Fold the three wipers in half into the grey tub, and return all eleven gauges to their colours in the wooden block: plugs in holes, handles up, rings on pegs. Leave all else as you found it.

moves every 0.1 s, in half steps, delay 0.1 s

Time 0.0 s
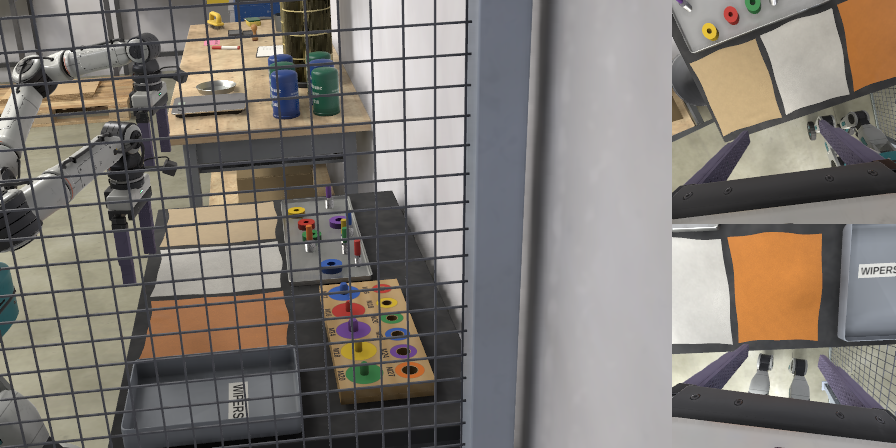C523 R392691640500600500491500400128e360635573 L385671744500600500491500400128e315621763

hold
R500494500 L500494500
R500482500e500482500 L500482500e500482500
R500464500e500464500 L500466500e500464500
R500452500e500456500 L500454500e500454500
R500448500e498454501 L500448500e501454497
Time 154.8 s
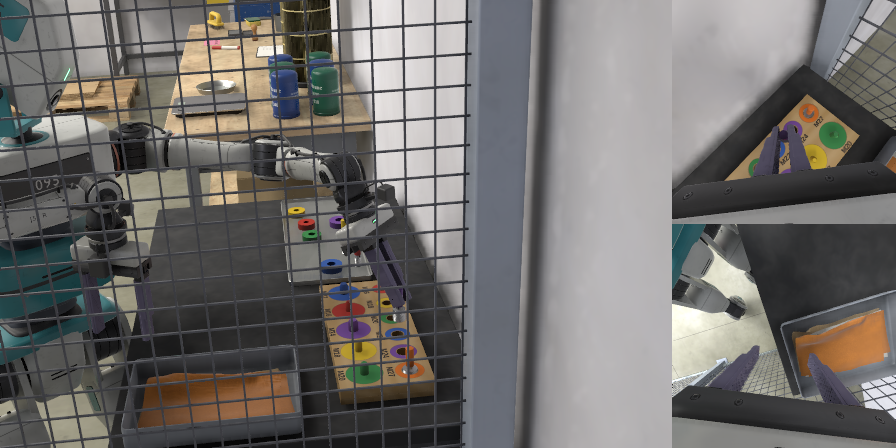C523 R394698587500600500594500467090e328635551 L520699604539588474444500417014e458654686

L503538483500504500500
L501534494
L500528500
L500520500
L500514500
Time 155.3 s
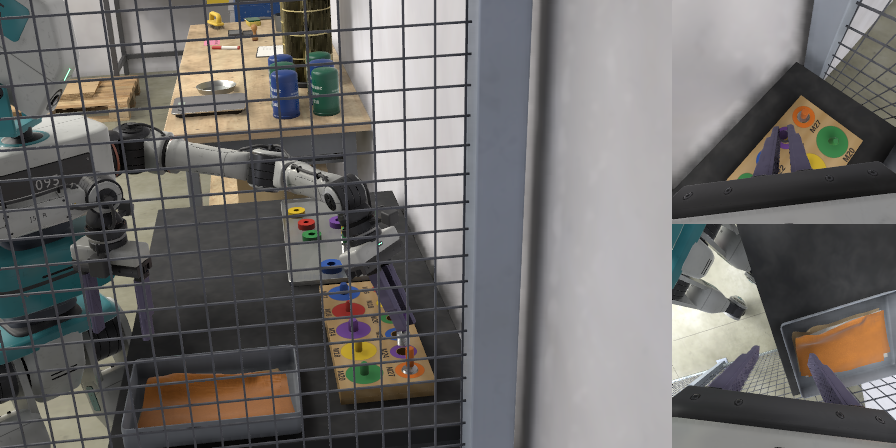C523 R394698587500600500594500467090e328635551 L521708599538588472441500419014e456657681

hold
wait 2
L500500500
hold
L498504501
L498504501
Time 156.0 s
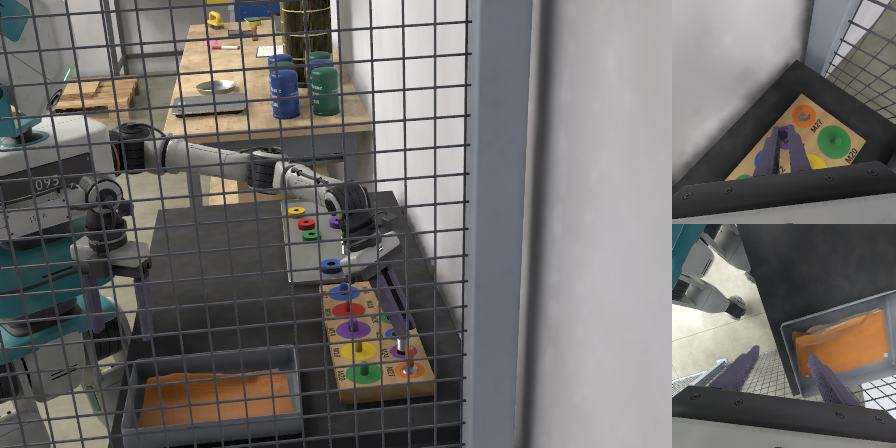C523 R394698587500600500594500467090e328635551 L521710599538588472441500419014e456658681

L500504500
L500506500
L500508500
L500506500
L500506500
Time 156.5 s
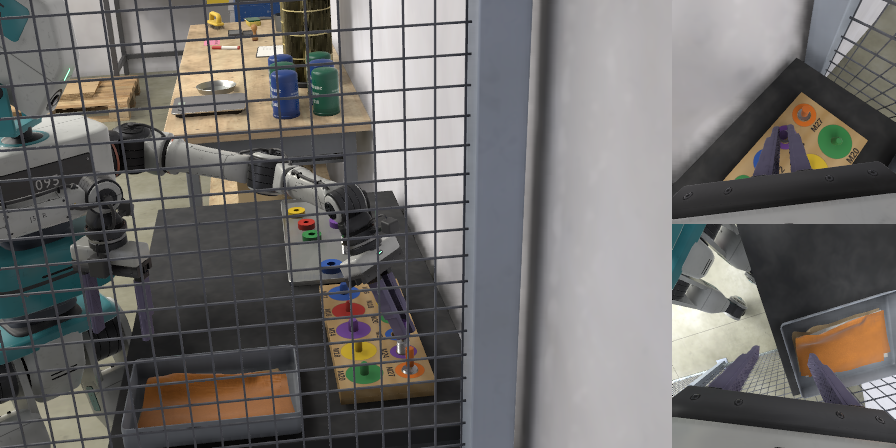C523 R394698587500600500594500467090e328635551 L521712599538588472441500419014e456659681

L500508500
L500510500
L500510500
L500510500
L500510500
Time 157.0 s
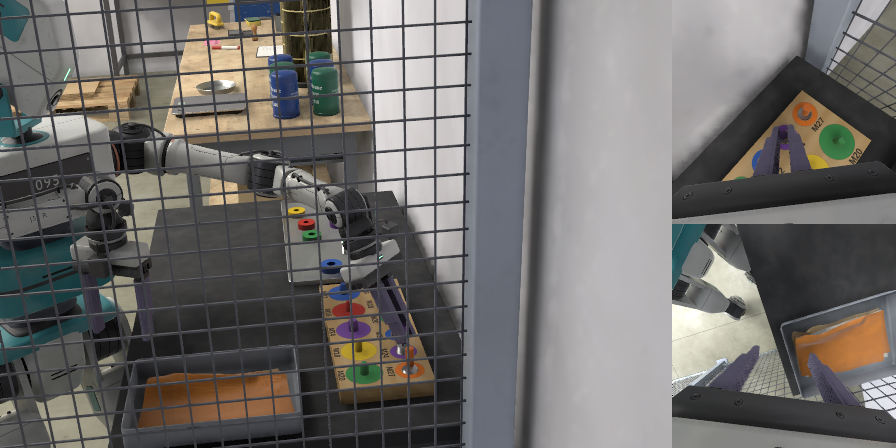C523 R394698587500600500594500467090e328635551 L521715599538588472441500419014e456661681

L500508500
L500506500
hold
L498502501
hold
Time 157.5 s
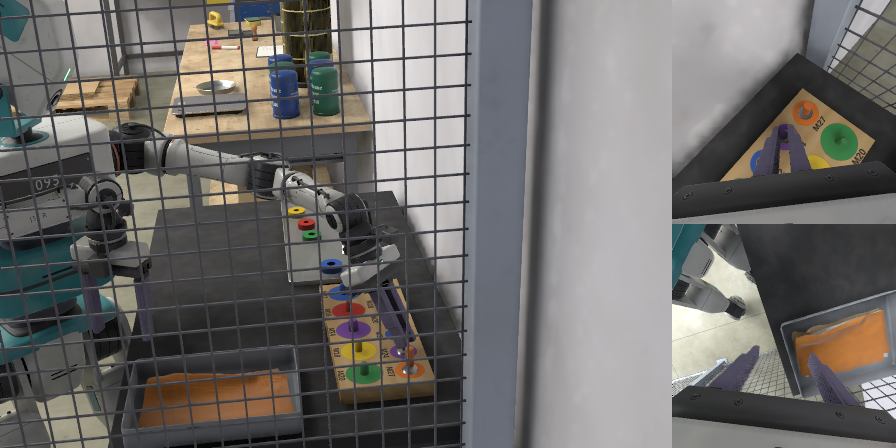C523 R394698587500600500594500467090e328635551 L521717599538588472441500419014e456661681

L500500500
hold
hold
L500500500500500500520
hold
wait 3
